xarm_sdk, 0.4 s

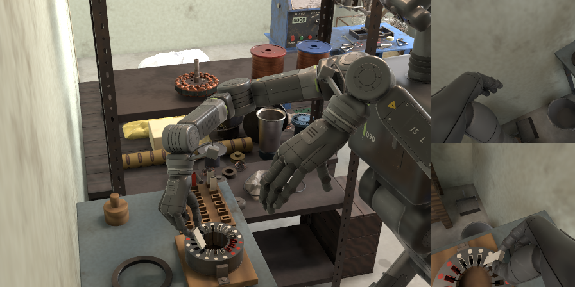R 511 -80 129, -35 15 -93, 77 61 -19, 5, tips 15 32 124, 16 60 125, 7 45 63, -10 43 56, -22 42 51. L 424 240 431, 0 0 -100, -100 0 0, 96, tips 15 12 123, 21 -106 124, 4 -106 125, -13 -107 122, -28 -104 102. Camera 806 901 964, -29 -81 -50, -94 34 0
right.set_servo_cartesian([510.8, -80.2, 128.9, -168.3, -18.8, 124.4])
right.set_gripper_position(45)
right.move_thumb(15.2, 32.2, 124.1)
right.move_index(15.6, 59.9, 125.0)
right.move_middle(6.9, 44.6, 62.8)
right.move_ring(-10.0, 43.3, 55.8)
right.move_little(-21.6, 41.5, 51.1)
left.set_servo_cartesian([424.0, 239.8, 431.3, 179.9, 0.0, -90.0])
left.set_gripper_position(850)
left.move_thumb(15.1, 12.0, 123.1)
left.move_index(21.1, -105.7, 124.2)
left.move_middle(4.0, -106.2, 125.3)
left.move_ring(-12.5, -106.9, 121.6)
left.move_little(-28.1, -104.4, 102.2)

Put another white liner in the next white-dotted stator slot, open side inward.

right.set_servo_cartesian([511.4, -78.7, 126.3, -168.5, -18.7, 124.3])
right.set_gripper_position(0)
right.move_thumb(15.4, 40.0, 122.1)
right.move_index(16.6, 51.8, 122.5)
right.move_middle(6.9, 44.6, 62.7)
right.move_ring(-10.1, 43.6, 55.5)
right.move_little(-21.2, 41.5, 51.2)
left.set_servo_cartesian([424.0, 239.7, 431.3, 179.9, 0.0, -90.0])
